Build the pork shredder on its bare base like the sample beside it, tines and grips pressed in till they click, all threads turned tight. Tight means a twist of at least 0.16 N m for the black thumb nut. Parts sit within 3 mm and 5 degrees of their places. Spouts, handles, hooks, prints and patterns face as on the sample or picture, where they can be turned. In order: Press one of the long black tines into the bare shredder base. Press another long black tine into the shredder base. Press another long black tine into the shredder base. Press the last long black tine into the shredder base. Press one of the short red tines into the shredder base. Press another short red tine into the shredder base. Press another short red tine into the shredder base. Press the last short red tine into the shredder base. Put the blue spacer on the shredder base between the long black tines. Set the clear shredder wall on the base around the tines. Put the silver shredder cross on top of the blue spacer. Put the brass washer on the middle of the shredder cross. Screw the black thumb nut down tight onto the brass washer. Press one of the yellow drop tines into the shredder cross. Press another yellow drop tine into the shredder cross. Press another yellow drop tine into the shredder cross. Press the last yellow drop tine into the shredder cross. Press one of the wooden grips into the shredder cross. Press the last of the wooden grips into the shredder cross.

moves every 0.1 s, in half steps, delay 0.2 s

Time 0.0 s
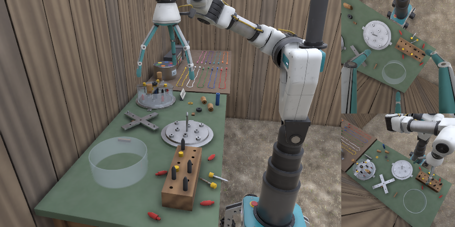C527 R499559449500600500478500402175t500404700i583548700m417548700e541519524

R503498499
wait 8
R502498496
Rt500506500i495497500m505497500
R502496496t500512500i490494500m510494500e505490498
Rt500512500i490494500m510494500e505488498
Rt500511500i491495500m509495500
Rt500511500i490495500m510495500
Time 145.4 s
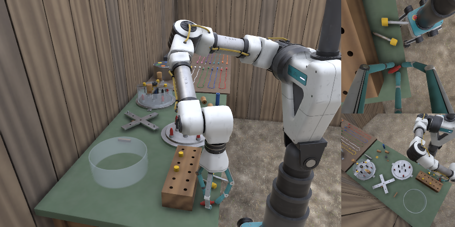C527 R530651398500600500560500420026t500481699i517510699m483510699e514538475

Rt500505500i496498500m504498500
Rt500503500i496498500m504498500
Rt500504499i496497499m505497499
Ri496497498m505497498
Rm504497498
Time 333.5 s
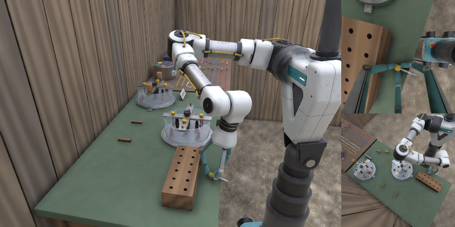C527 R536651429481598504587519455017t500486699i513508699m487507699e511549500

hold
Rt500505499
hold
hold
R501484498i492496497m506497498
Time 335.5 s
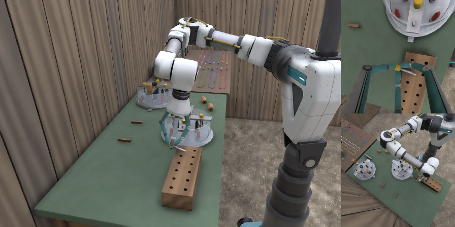C527 R497630450483598507581518444016t500486699i513507699m487507699e521541531

R431536534499506502500
R458558520501504503500
R481570509e493534497
R495570502e494528495
R501558498e494528495
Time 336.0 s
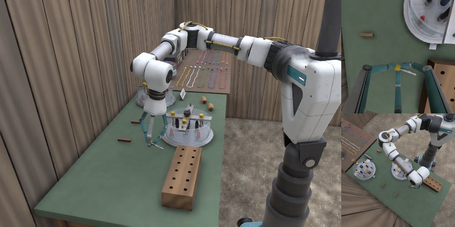C527 R478638460483598508577518439016t500486699i513507699m487507699e522548535

R504548497e496524498
R504534497
R501522498
R503512499
hold
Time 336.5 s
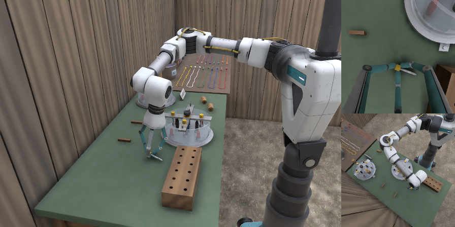C527 R477649460483598508577519439016t500486699i513507699m487507699e521552534

hold
hold
Rt500504499i495497499m505498499
Rt500501500i498499500m502499500
Rt500499500i501500500m499500500
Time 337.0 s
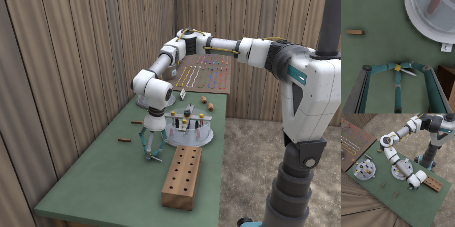C527 R477651460482598508577519439016t500486700i513507699m487507699e521553534

Rt500499500i501501500m499501500
Rt500498500i501501500m498501500
Rt500498500i502501500m498502500
Rt500495500i505503500m496503500
Rm497502500
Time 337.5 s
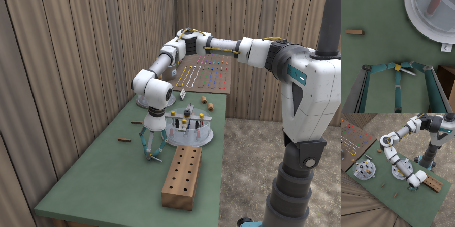C527 R477651460482598508577519439020t500484700i514508700m485508699e521553534

hold
Ri503502500
hold
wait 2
R503482499t500503499i499500500m502499500
R503464499500502500500t500507498i493496498m507496498
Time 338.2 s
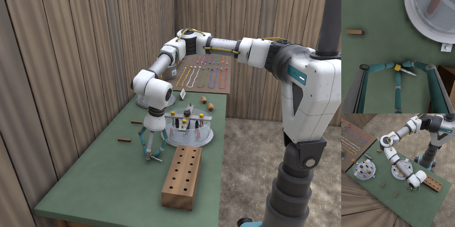C527 R477651460482598508577519439030t500479700i519511699m482510699e521553534

R501452498499504497500m507496498
R501452498496508494500t500498501i500500501m498501501
R498464499492514489500
R497476501487520485500t500496501
R497488501485526480500m499501500
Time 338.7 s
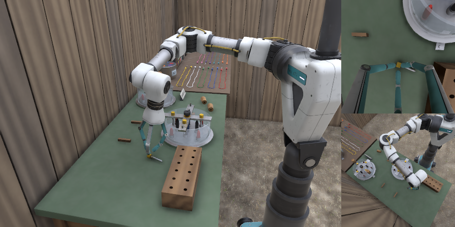C527 R478644460485599507575516436022t500483699i515509699m485508699e521550535

R496494500484530477500
R496496500485534475500
R495498502486534474500
R496498503487534472500
R496498503487532472500
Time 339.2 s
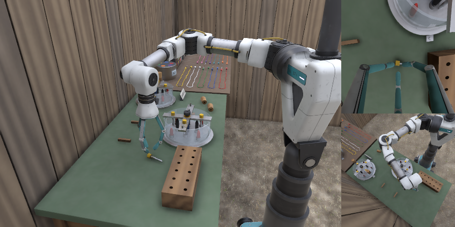C527 R477642460501600497561497421027t500480700i517510700m483510700e522553537

R497498501488532473500
R497498501491532472500
R496498500492532470500
R496500500492532470500
R495500502495532469500
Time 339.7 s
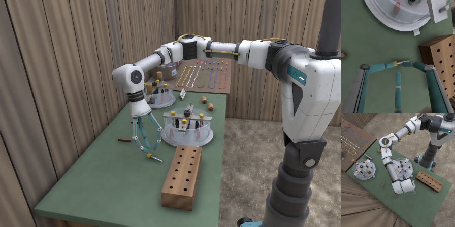C527 R478641460523596484534477409027t500480700i517510700m483510700e522560536

R496500503496530470500
R497500501497530468500
R497500501498528466500
R497500501500528467500
R497500501500524471500
